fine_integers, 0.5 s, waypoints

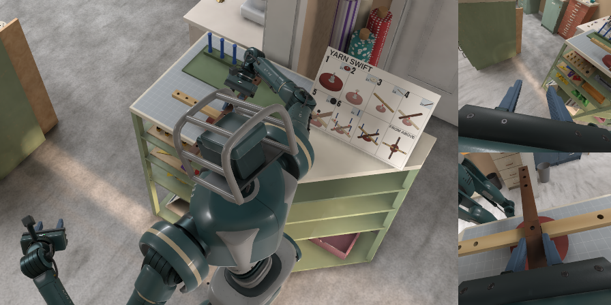R 429 -426 89, -10 76 -64, 99 13 0, 29. L 449 326 225, 64 -52 -56, -64 -77 -1, 46. Base. Camera -410 543 1598, 38 -44 -81, -75 -66 1
42940,-42564,8905,-15674,-17920,-7328,2911,44865,32564,22483,23837,-8644,12671,4647,0,0,0

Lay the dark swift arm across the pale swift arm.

43066,-42498,8337,-15654,-17887,-7343,0,44871,32560,22453,23843,-8629,12683,4647,-1,-1,-3
